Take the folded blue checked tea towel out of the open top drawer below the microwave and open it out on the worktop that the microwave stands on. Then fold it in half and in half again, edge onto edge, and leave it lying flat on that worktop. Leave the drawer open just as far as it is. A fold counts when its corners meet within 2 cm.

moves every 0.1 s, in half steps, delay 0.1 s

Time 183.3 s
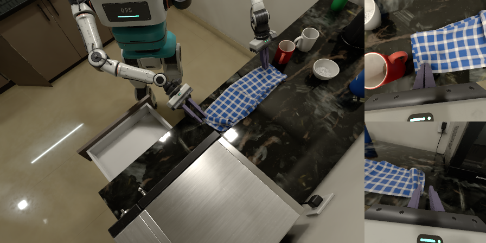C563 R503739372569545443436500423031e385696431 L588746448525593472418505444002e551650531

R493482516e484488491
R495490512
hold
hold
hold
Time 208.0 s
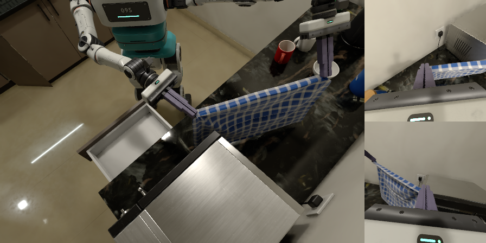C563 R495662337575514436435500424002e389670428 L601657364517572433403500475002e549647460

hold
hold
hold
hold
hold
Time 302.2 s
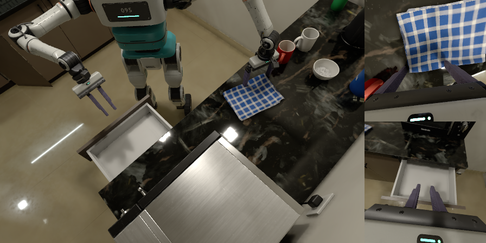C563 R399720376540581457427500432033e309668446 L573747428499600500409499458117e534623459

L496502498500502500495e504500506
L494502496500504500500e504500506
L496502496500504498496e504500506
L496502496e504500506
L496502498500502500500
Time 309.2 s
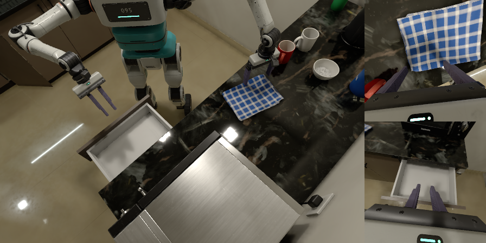C563 R399720376540581457427500432033e309668446 L573739428500600499408499461121e536619468

L500488500e500496508
L500500500502500500500e500502500
hold
hold
hold
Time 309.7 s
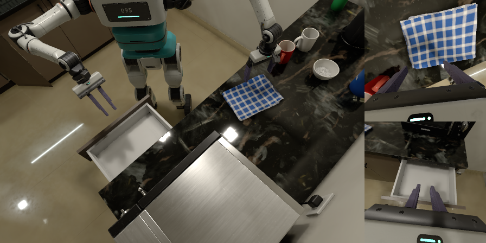C563 R399720376540581457427500432033e309668446 L573737428500600500408500461121e536619469

hold
L500502498
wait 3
L494498510486508497493e508486544
L485496519474516497487e516478589
L477492523468518497500e516482601
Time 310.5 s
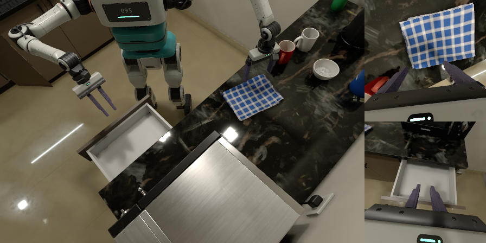C563 R399720376540581457427500432033e309668446 L572737429501600493406498465121e537617472

L477494523470518495482e510488599
L479494521470518495500e510498599
L479492521470518497494
L479492523470518497500
L479492523470518495493
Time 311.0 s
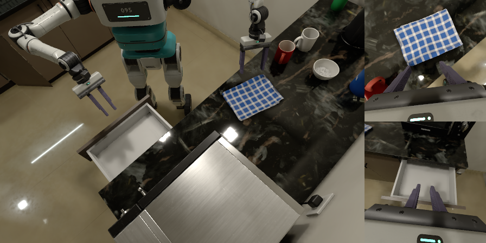C563 R399720376540581457427500432033e309668446 L565734436501592461401495485096e540617507

L479492523470518495500
L481492523470518495494
L481492525470518497500
L481494525470518497497
L483498527470518499500
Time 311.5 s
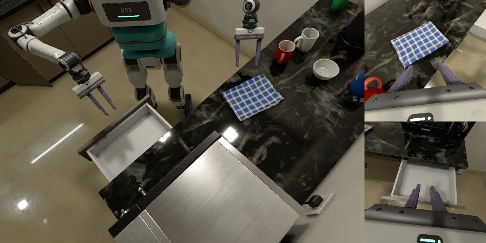C563 R399720376540581457427500432033e309668446 L560732443496576436400498504080e538635540

L481500529472516501500e466584585
L479502527476514503500e479526533
L487502523482510503500e496480494
L497502520484506503500e503480488
L497502522482506503500e502500498
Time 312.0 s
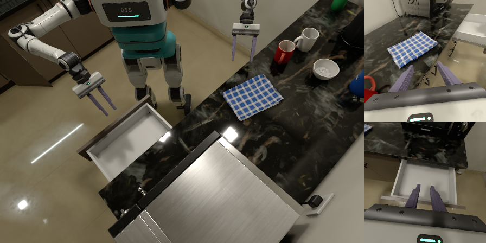C563 R399720376540581457427500432033e309668446 L556733450487560421401498515080e533643550

L493506532476510503500e500522510
L492508540470512505500e497546522
L492508544466512506500e499560522
L490512544466512506500e505564514
L488524542468512507500e516562501
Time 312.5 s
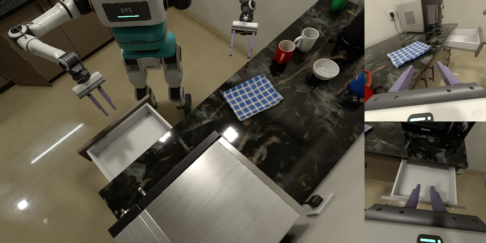C563 R399720376540581457427500432033e309668446 L553735461476534409403499525080e533655555

L488536538470510507500e520578495
L491552526474506507500
L493562516476502507500e486622507
L494552510484502505500e471610511
L496526504e482554505
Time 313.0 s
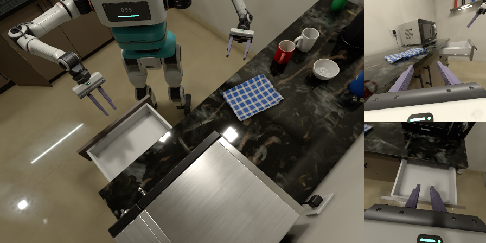C563 R399720376540581457427500432033e309668446 L551749467470509405405500530080e532683555

L498506500500500500500e494510502
hold
hold
hold
hold
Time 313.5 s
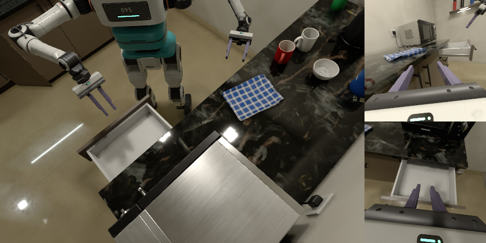C563 R399720376540581457427500432033e309667446 L551749468470509405405500530080e531684556

hold
hold
hold
hold
hold
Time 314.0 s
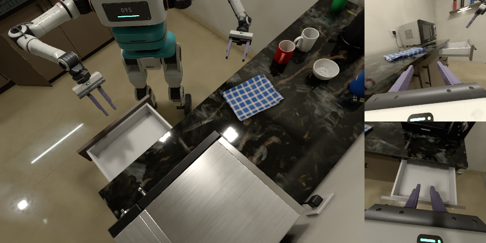C563 R399720376540581457427500432033e309667446 L551749467470509405405500530080e531684556

done
